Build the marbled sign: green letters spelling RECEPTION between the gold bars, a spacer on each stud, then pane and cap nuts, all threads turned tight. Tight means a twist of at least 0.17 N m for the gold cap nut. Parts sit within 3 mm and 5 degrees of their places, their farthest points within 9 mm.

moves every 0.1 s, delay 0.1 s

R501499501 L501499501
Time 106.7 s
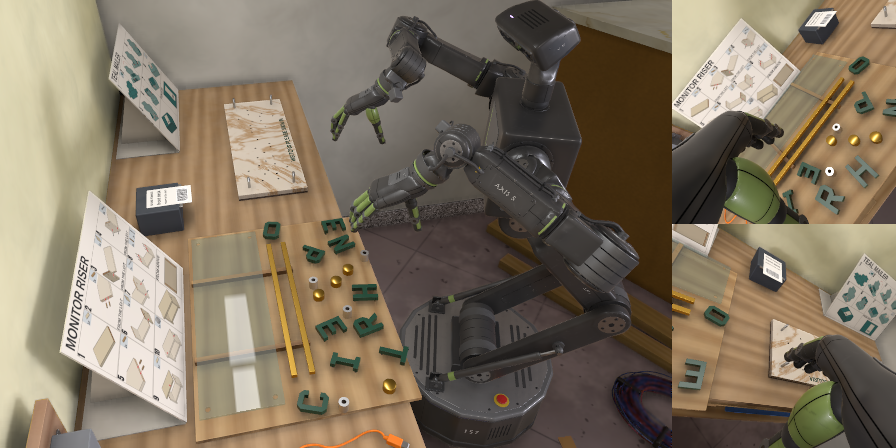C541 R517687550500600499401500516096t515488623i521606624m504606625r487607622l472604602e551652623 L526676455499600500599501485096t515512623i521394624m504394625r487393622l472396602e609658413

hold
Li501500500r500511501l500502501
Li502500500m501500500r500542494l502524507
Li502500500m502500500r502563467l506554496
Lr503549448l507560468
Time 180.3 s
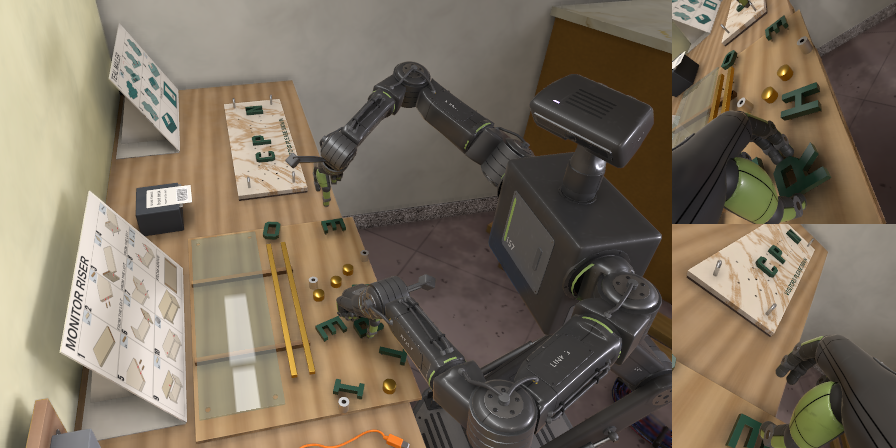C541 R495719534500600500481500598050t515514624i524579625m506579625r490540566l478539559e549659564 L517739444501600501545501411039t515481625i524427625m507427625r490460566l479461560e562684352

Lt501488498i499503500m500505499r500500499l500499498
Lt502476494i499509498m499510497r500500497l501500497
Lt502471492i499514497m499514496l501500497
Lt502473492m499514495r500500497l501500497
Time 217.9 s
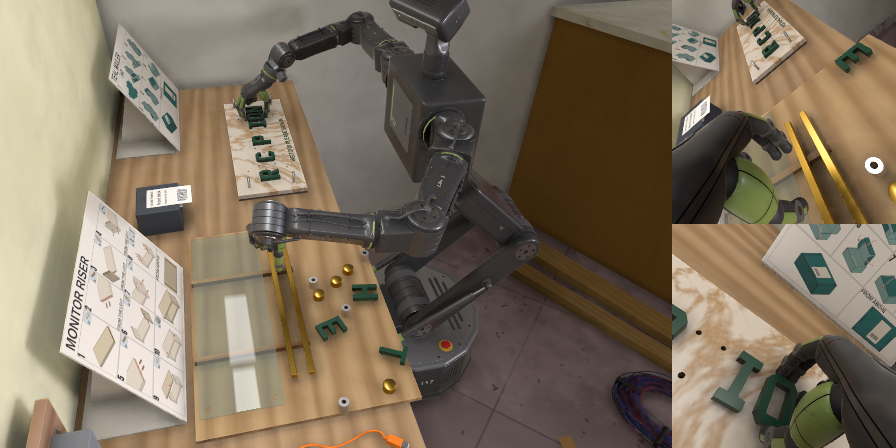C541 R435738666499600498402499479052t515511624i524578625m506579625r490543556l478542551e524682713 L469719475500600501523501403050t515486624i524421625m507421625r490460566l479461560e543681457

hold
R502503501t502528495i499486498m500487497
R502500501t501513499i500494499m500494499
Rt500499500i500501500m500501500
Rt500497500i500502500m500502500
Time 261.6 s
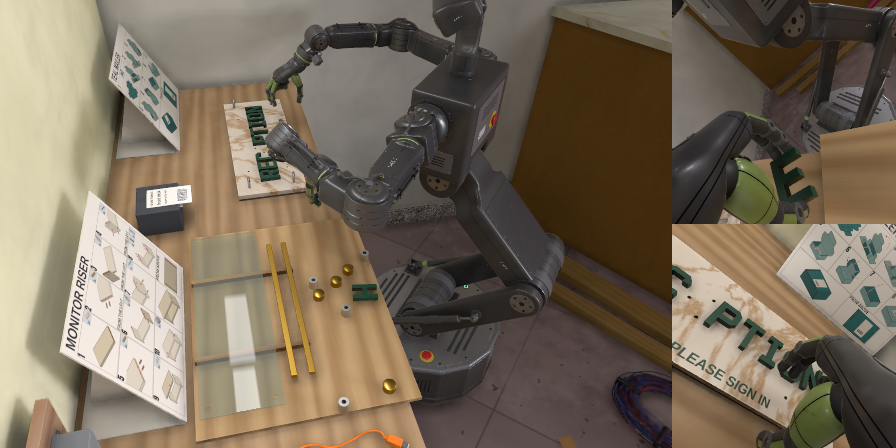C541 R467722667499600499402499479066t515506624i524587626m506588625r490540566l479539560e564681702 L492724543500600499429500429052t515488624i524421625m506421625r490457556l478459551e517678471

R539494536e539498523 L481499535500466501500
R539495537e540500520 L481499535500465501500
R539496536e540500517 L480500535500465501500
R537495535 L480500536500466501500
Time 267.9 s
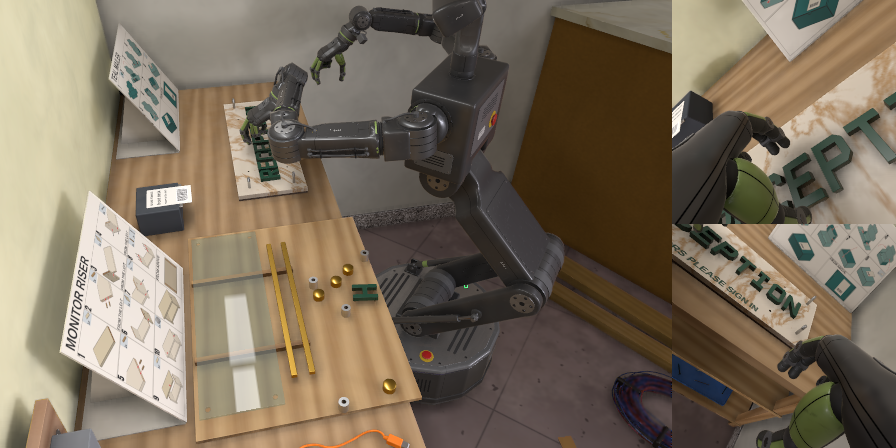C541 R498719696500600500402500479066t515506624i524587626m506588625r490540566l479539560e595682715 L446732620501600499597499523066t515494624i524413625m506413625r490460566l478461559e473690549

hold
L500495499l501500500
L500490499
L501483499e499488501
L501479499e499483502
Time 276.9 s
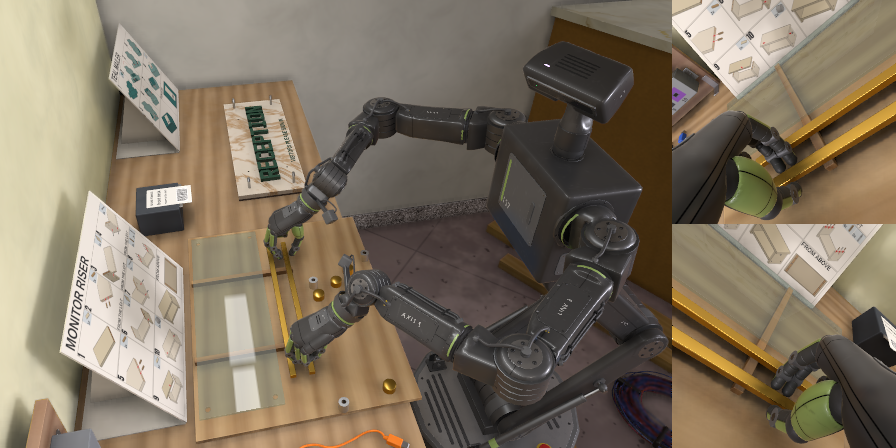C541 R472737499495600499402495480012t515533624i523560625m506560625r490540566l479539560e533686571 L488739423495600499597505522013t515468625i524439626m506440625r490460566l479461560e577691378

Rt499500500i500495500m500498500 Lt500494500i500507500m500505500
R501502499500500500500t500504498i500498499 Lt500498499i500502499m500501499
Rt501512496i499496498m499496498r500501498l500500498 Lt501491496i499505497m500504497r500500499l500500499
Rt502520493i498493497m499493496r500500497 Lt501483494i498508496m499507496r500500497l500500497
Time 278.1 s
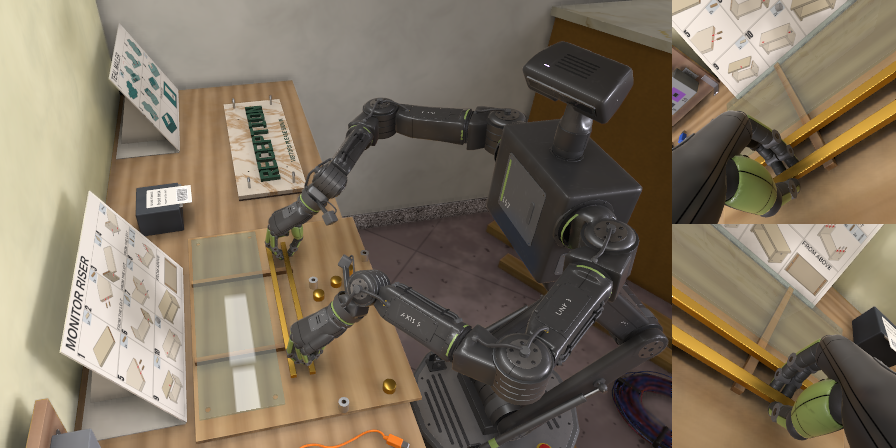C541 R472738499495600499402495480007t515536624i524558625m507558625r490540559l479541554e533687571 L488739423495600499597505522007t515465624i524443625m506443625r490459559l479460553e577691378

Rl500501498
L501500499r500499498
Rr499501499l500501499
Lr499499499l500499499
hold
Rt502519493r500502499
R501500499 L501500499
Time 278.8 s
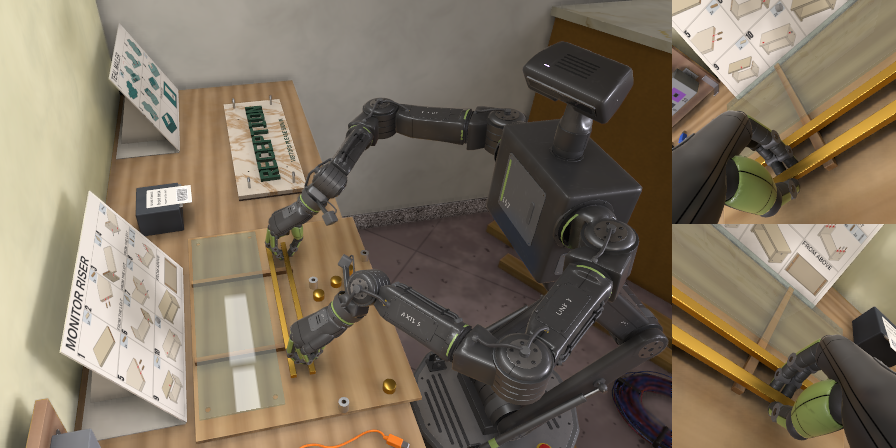C541 R472738499495600499402495480007t515536624i524558625m507558625r490543556l478542551e533687571 L488739423495600499597505522007t515465624i523443626m506443625r490458556l478458551e577691378

R501499499 L501499499
R501496499 L501495499
R501490499 L501491499
R501484499 L502485499
R501478499 L502479499
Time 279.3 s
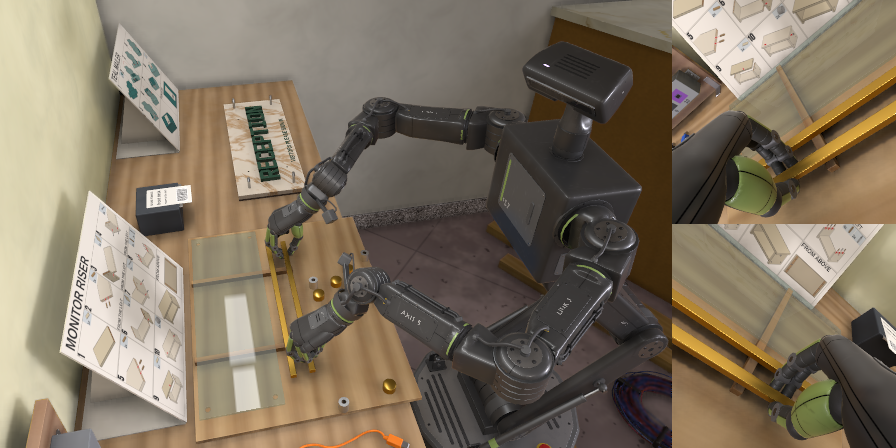C541 R472735499495600499402495480007t515536624i524558625m507558625r490543556l478542551e533685571 L488736423495600499597505522007t515465624i523443626m506443625r490458556l478458551e577689378

R501475499 L501476499
R501476499 L501477499e492486506
R501481499 L501481500e491487507
R501487499 L501487499e493491506
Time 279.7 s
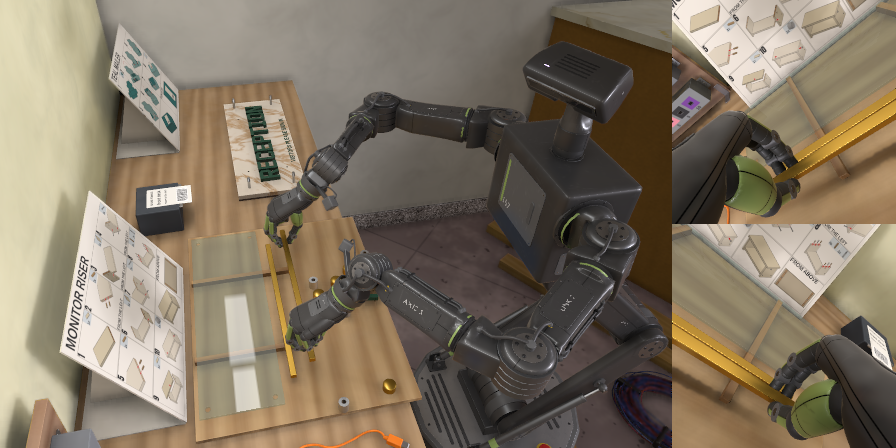C541 R472725499495600499402495480007t515536624i524558625m507558625r490543556l478542551e533681571 L488726423495600499597505522007t515465624i523443626m506443625r490458556l478458551e576684378

R502493499 L501494499
L501497499
hold
hold
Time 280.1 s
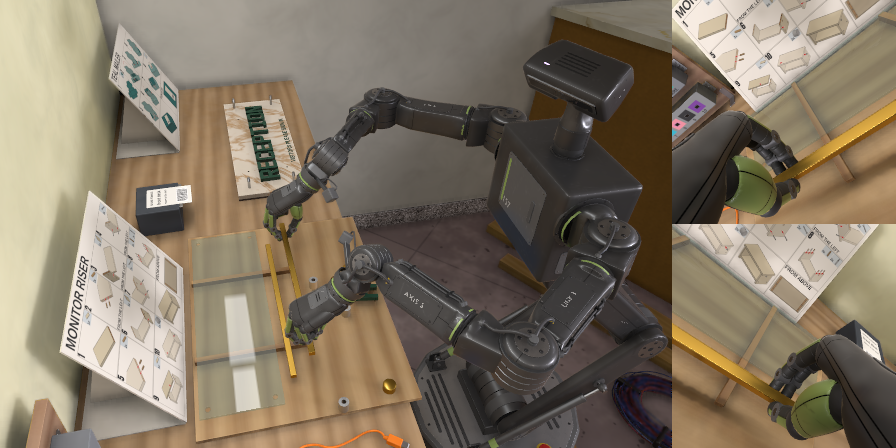C541 R472722499495600499402495480007t515536624i524558625m507558625r490543556l478542551e533679571 L488723423495600499597505522007t515465624i523443626m506443625r490458556l478458551e576683378

R501500499
B501498500
B502493498
B504485495
B506476493
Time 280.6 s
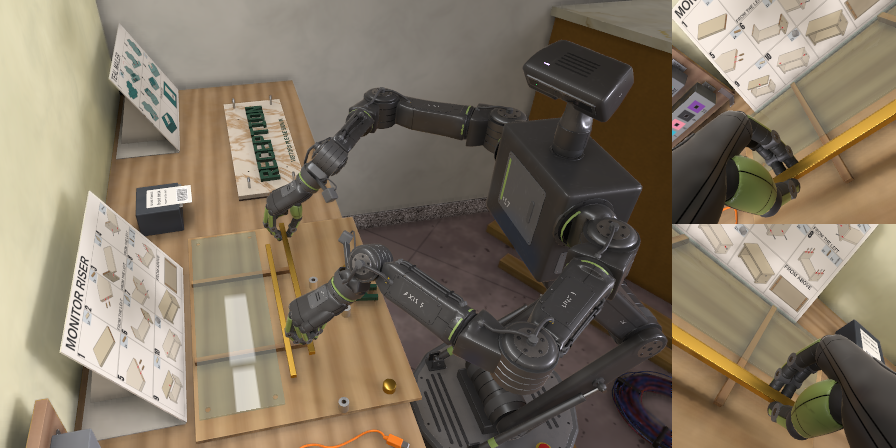C541 R471722500495600499402495480007t515536624i524558625m507558625r490543556l478542551e532679575 L488723425495600500597505522007t515465624i523443626m506443625r490458556l478458551e574683381

B509468491
B511461489
B512455488
B513449486
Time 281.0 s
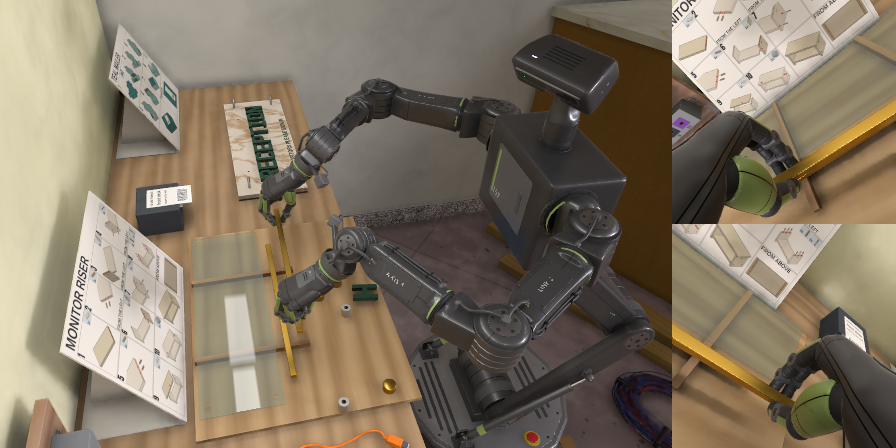C541 R465723518495600500402495483007t515536624i524558625m507558625r490543556l478542551e528680595 L478724442495600500598505519007t515465624i523443626m506443625r490458556l478458551e561683400

B515444484
B516439483
B516437483
B516436482
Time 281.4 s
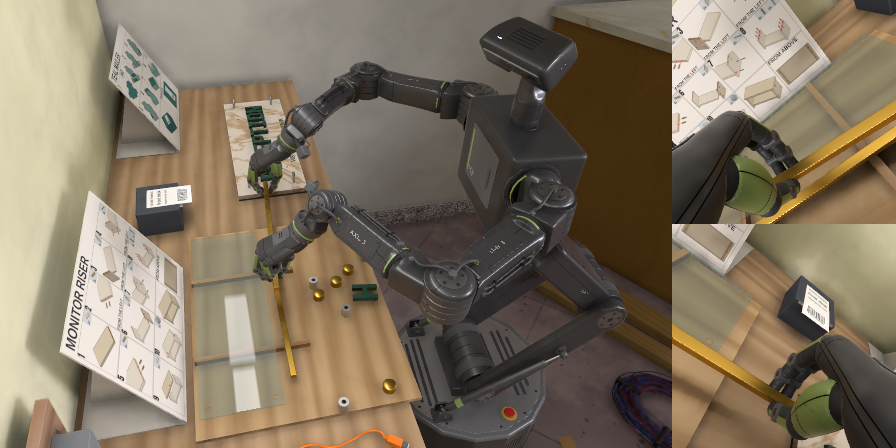C541 R455723551495600500401495488007t515536624i524558625m507558625r490543556l478542551e522680624 L465723474495600500599505514007t515465624i523443626m506443625r490458556l478458551e545683427

B517435481
B517435482
B517436482
Rt503519493 B516438483
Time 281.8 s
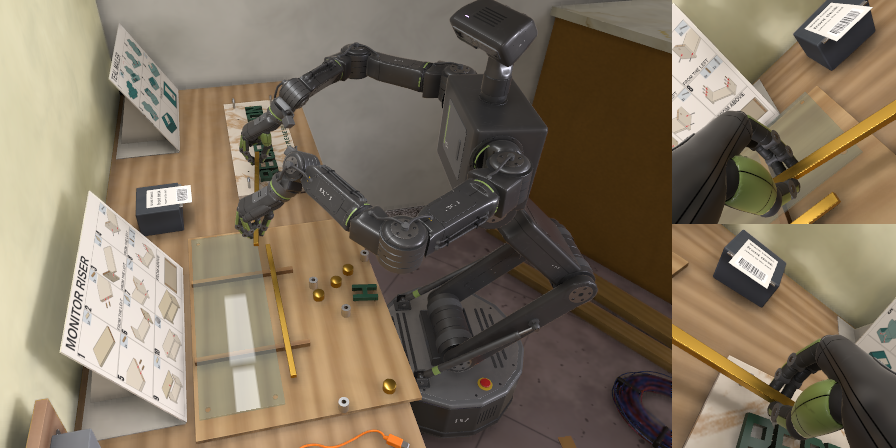C541 R445723587495600500400495493007t515536624i524558625m507558625r490543556l478542551e517680657 L451723510495600500600505509007t515465624i523443626m506443625r490458556l478458551e529683459

B515442484
B514446485
B513452486
B511458488
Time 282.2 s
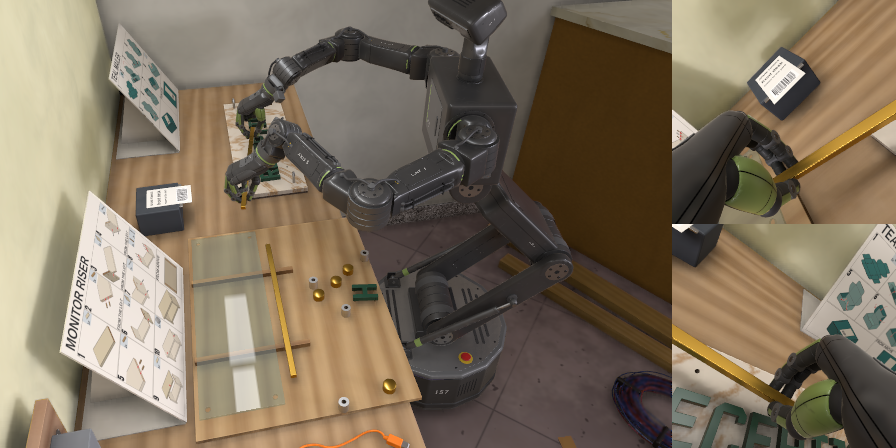C541 R439723620495600500400495498007t516536624i524558625m507558625r490543556l478542551e514680684 L441723542495600500600505504007t515465624i523443626m506443625r490458556l478458551e517683486

B509465490
B508472492
B506480494
B503487497
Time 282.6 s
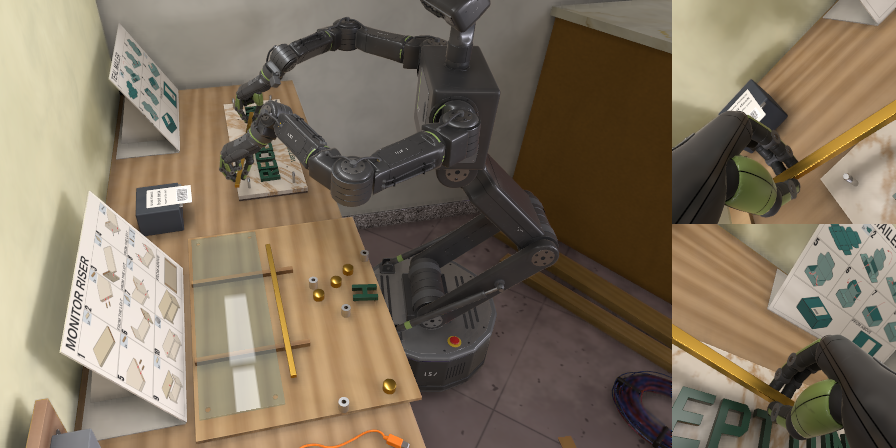C541 R436723639495600500400495501007t516536624i524558625m507558625r490543556l478542551e513680699 L436723561495600500600505501007t515465624i523443626m506443625r490458556l478458551e511683500

hold
hold
Lt501481493r500499499
hold
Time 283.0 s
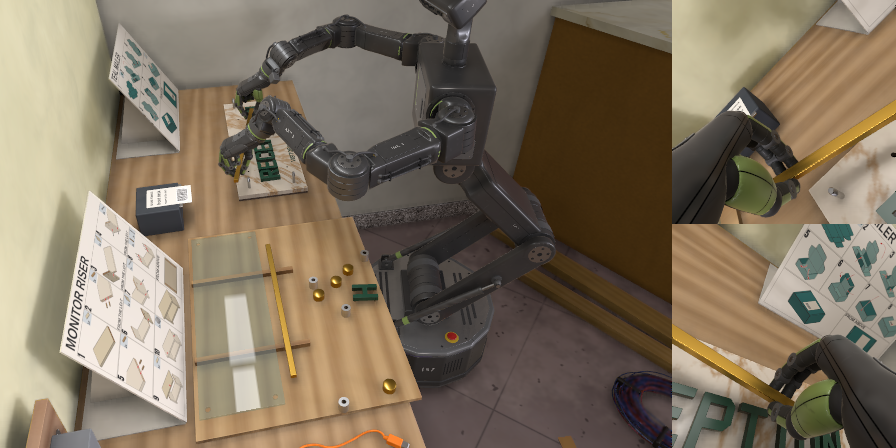C541 R436722640495600500400495501007t516536624i524558625m507558625r490543556l478542551e512680700 L436723563495600500600505501007t515465624i523443626m506443625r490458556l478458551e510683502

hold
hold
hold
hold
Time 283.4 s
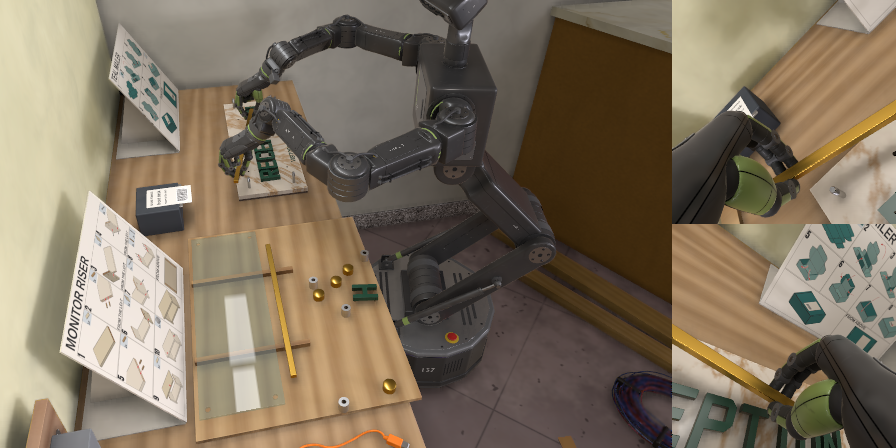C541 R436723641495600500400495501007t516536624i524558625m507558625r490543556l478542551e513680700 L435723563495600500600505501007t514465624i523443626m506443625r490457556l478458551e510683502

R501498500
R499499504500499500500 L501499504500499500500
R496500509500498500500 L502500509500498500500
R491501517500496500500 L503501518500496500500
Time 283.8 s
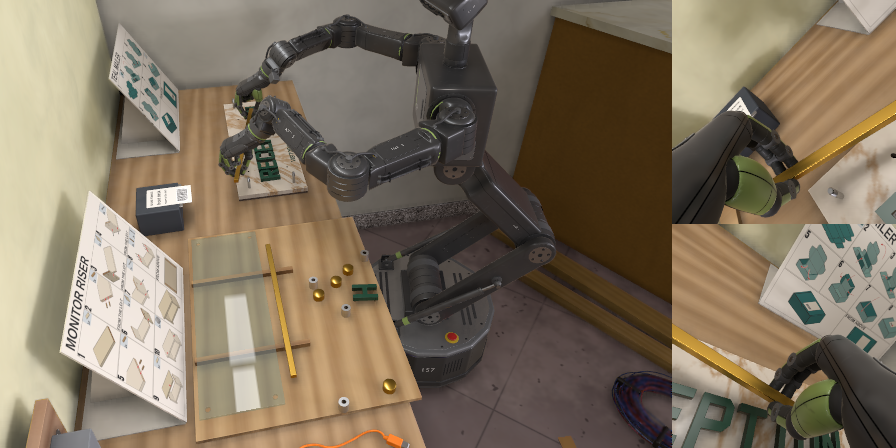C541 R435723642495600500400495500007t516536624i524558625m507558625r490543556l478542551e513680701 L436724565495600501600505502007t514465624i523443626m506443625r490457556l478458551e509683503

R487501524500494500500 L504502525500494500500
R484502530500493501500 L504502531500492500500
R483503531500492501500 L504503533500492501500
R483503531500492500500 L504504534500492501500
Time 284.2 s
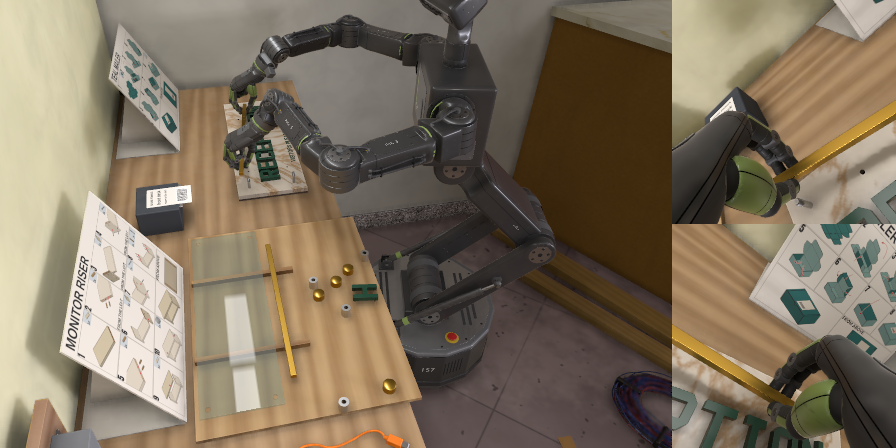C541 R428724654495600500401495489007t516536624i524558625m507558625r490543556l478542551e516682705 L437725578495600500599505513007t514465624i523443626m506443625r490457556l478458551e504684514

R484503529500492500500 L504505531500492500500e487500533
R488507522500494501500 L503507525500494500500e491499526
R492512515500496501500 L503511517500496500500e494505520
R496514508 L502515508e497509512
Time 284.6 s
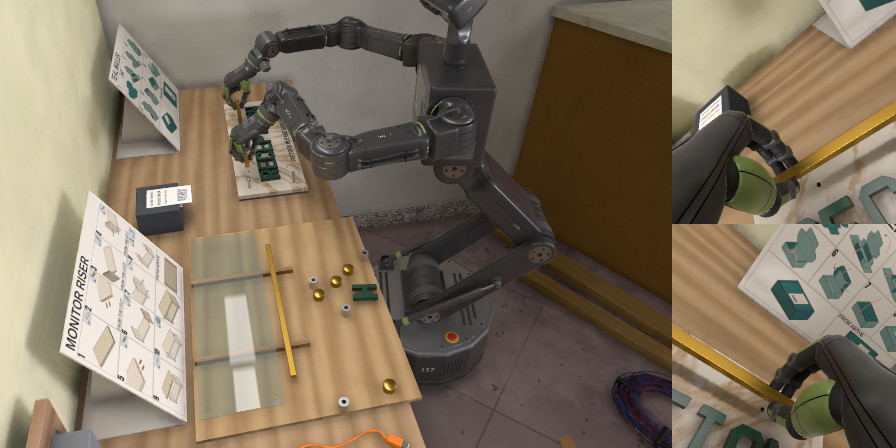C541 R422728665495600499402495480007t516536624i524558625m507558625r490543556l478542551e517684706 L438729589495600500597505522007t514465624i523443626m506443625r490457556l478458551e500685525

R499515502 L501516502
R501512499 L501512499
R501507499 L502507499
L501502499
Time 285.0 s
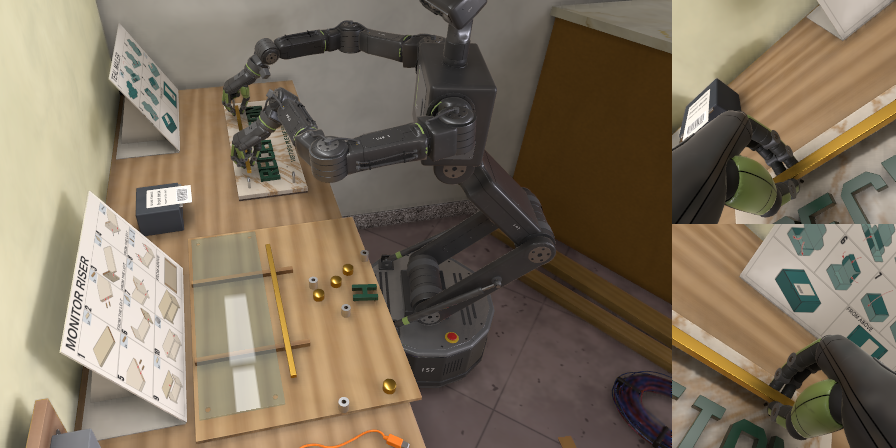C541 R421734665495600499402495480007t516536624i524558625m507558625r490543556l478542551e517687705 L438735590495600500597505522007t514465624i523443626m506443625r490457556l478458551e500688526

hold
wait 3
L502498499
R501497500
hold
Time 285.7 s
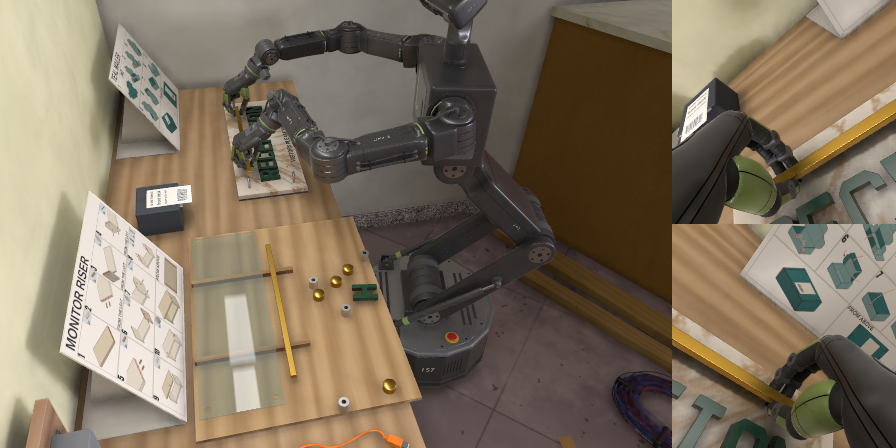C541 R421734666495600499402495480007t516536624i524558625m507558625r490543556l478542551e517687705 L438735590495600500597505522007t514465624i523443626m506443625r490457556l478458551e500688526

L501498499
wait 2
R501500499 L501500498
R501501499 L501501498
R501503499 L501503498
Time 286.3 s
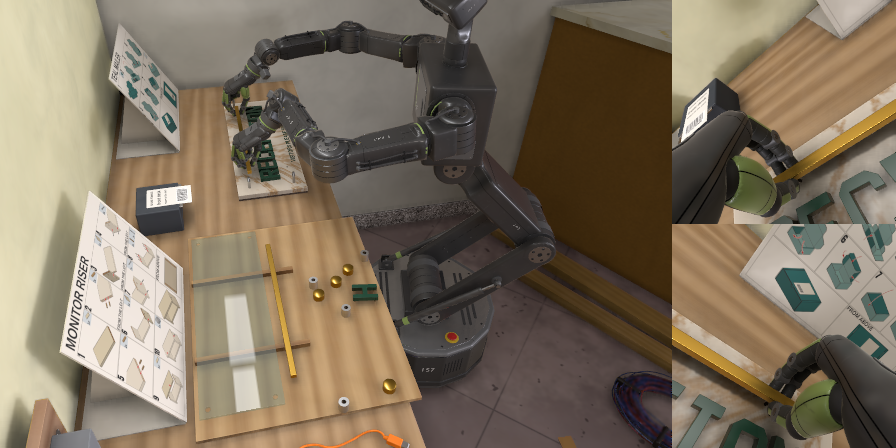C541 R421734666495600499402495480007t516536624i524558625m507558625r490543556l478542551e517687705 L438735590495600500597505522007t515465624i523443626m506443625r490457556l478458551e500688526

R501504499 L500503498
R502503499 L501503498499500500500
R501501499 L501501499
Rt502518493i497490496m499490495 L500500499
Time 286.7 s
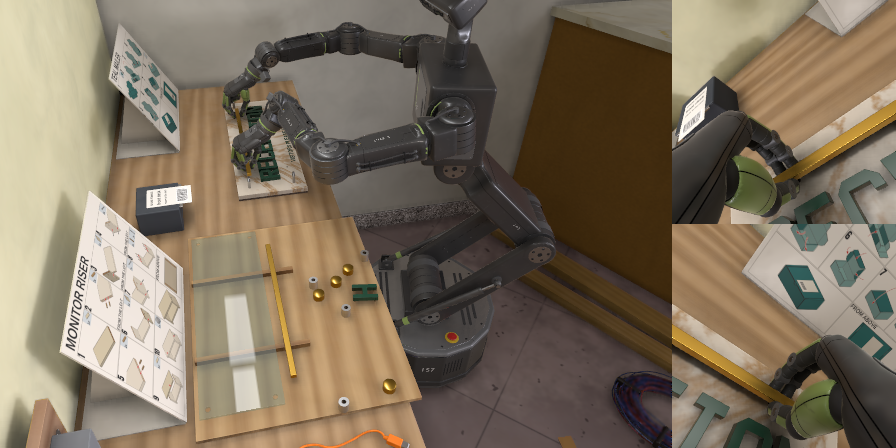C541 R421736665495600499402495480007t516536624i524558625m507558625r490543556l478542551e517688705 L438737590495600499597505522007t515465624i523443626m506443625r490457556l478458551e500689526

R500499499
R501499500 L501499499
L502499499
R503498500500500500500 L503499499
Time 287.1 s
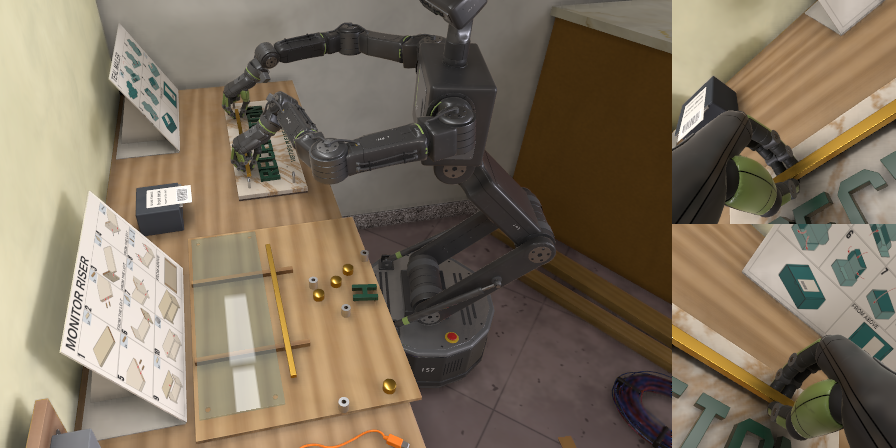C541 R421737665495600499402495480007t516536624i523558625m507558625r490543556l478542551e517688705 L438738590495600499597505522007t515465624i523443626m506443625r490457556l478458551e500689527

L503499499
R502499499 L502499498
R500499498 L500499497
R499499499 L499499498
